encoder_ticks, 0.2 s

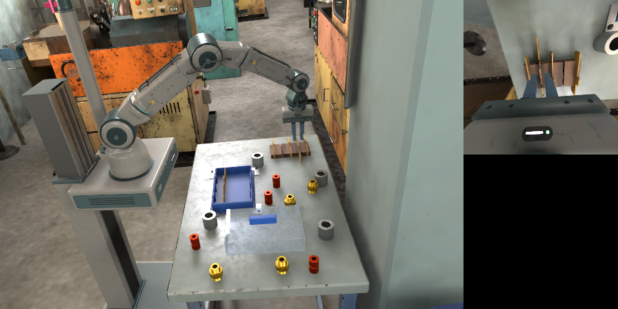R joints -9 51 15 75 -14 56 113, 656 188 81, 0 -1 -100, -100 -6 0, 16. Torso joints 566. Base. Camera 598 -1079 796, -14 84 -52, 99 9 -11
1946,2626,2218,2896,1885,2690,3338,16,566,0,0,2048

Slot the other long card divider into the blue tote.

1944,2635,2216,2898,1884,2680,3338,16,566,0,0,2048
